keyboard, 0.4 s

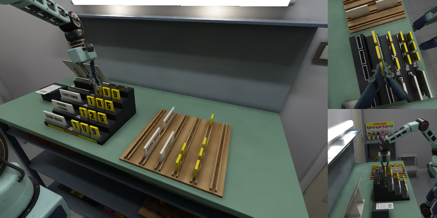R -316 331 727, 25 96 -11, -40 -1 -92, 7. Base. Camera 505, 0 53 85, 100 -1 0

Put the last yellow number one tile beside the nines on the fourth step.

> z23
